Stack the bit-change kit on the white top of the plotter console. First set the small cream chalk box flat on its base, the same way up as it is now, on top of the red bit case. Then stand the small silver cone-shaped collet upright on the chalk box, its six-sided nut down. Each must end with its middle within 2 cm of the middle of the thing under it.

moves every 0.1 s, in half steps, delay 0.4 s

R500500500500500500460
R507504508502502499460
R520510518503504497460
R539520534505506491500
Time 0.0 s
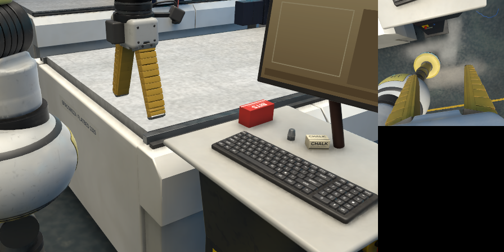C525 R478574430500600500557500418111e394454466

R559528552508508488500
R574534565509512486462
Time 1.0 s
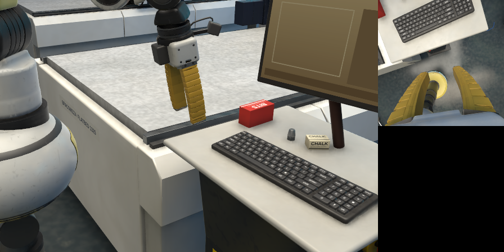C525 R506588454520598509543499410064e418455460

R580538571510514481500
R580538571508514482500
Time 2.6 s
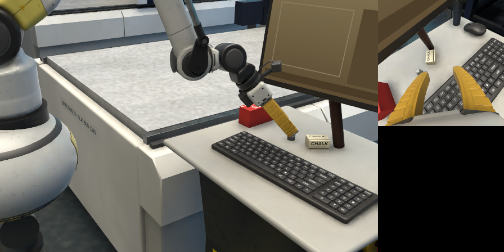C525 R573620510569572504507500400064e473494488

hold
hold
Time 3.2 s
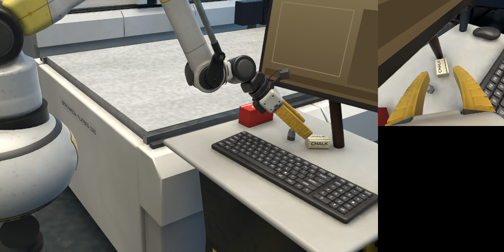C525 R584625520576565501501500400064e477505495

R520516496
R525520497500498500500
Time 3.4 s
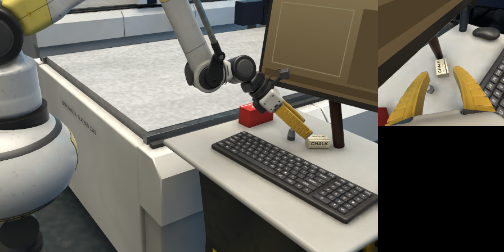C525 R584625519576565501501500400064e477505495

R523520499
R523520499
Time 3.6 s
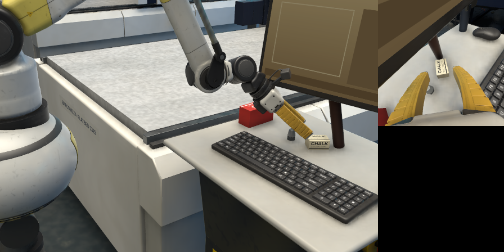C525 R585625519576565501501500400064e477505495

R524520501
R524520501
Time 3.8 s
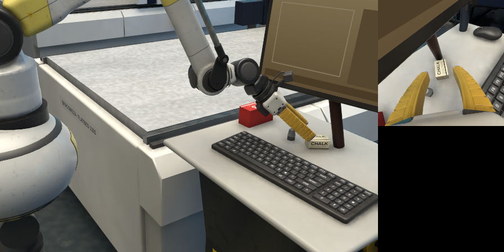C525 R587627519576566501501500400064e478507495

R522520502
R520518501
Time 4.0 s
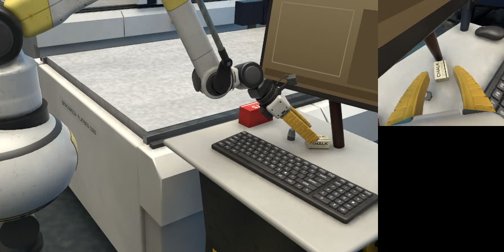C525 R590629519576565501502500400064e480510494

R513514501
R506506500
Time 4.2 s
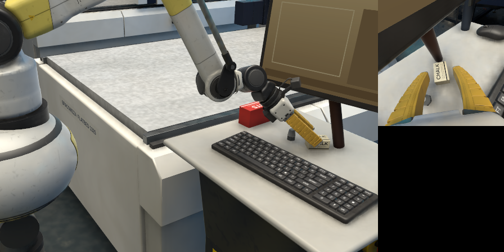C525 R592632519576566501502500400064e481512494

hold
hold
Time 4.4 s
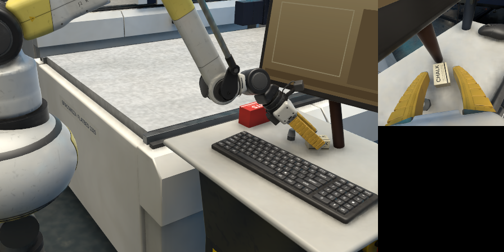C525 R595634519576566501502500400064e483516494

R500500500500500500472
hold
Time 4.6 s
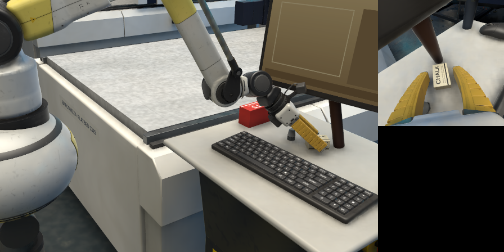C525 R596635519576566501502500400064e483517494

hold
hold
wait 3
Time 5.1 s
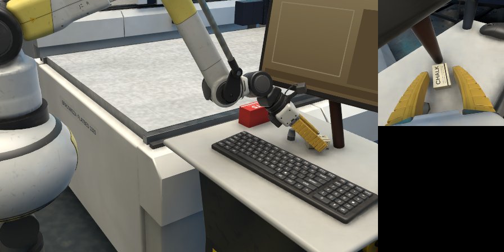C525 R596635519576565501502500400064e483517494

R491492499500500500496
R480482499
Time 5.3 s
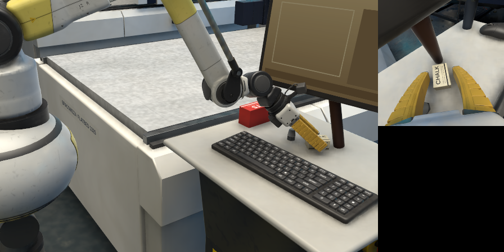C525 R596635519576565501502500400054e483517494

R461466499
R444450499
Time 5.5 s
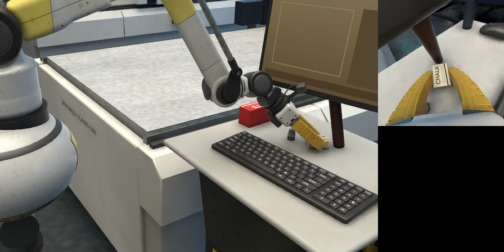C525 R596635519576565501502500400039e483517494

R427440501500498500500
R419436507500494500500
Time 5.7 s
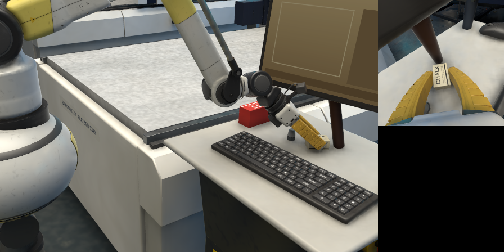C525 R595634519576565501502500400038e482515494

R413448520500494500500
R411470536500496500500
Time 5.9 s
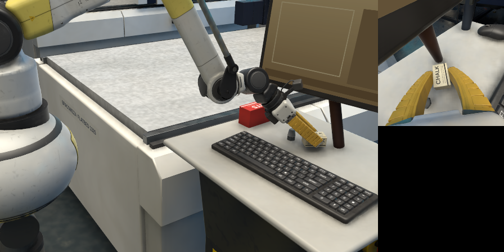C525 R592631519576565501502500400038e481512494

R408486556
R417492568
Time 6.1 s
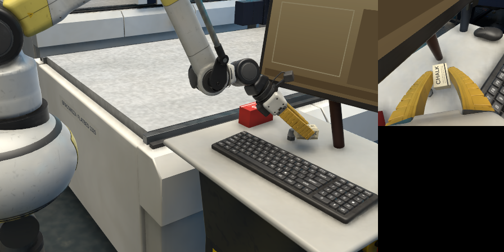C525 R584625519576565502502500400038e477505494

R429492580
R444492591499502503500
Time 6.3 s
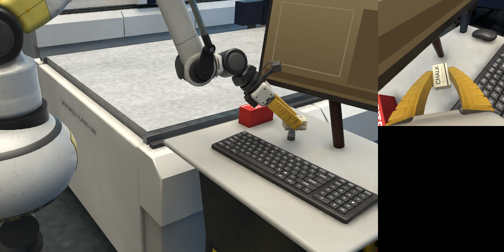C525 R576619521576565504505500400038e473497495

R464492603499504503500
R485494607
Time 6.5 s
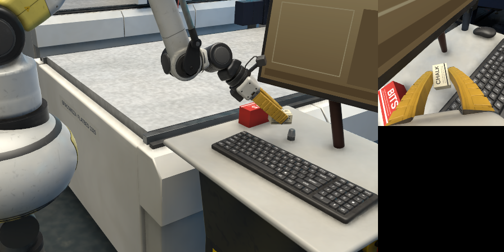C525 R566617526576565504506500400038e468494498

R503500600500502500500
R516510588
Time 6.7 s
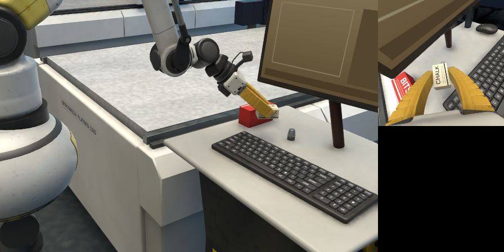C525 R557616536576565504505500400038e462492506

R517518560502500499500
R515526526
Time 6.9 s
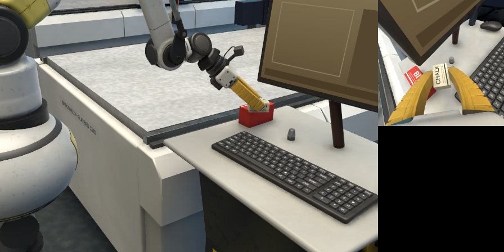C525 R554616544575566503504500400038e461492509

R510520504
R506510498
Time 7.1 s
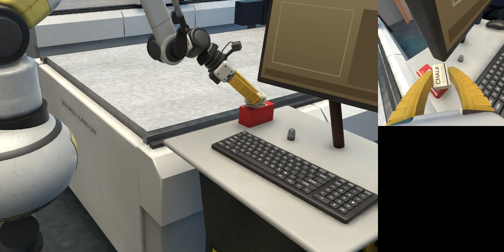C525 R554615555575566502503499400038e459494513

hold
hold
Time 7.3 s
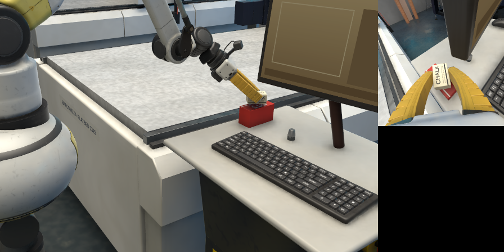C525 R556617562575566501502499400038e459498517

R500500500500500500529
hold
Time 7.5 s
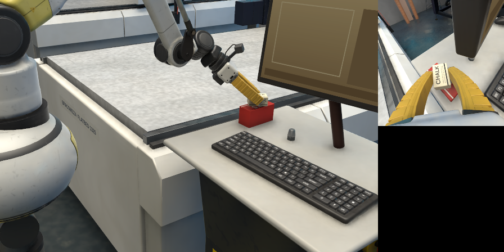C525 R558620563575566502503500400038e460501518

hold
hold
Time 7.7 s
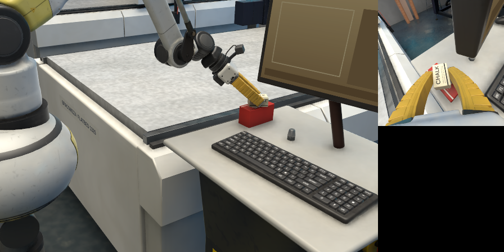C525 R558620563575566502503500400038e460501518

hold
hold
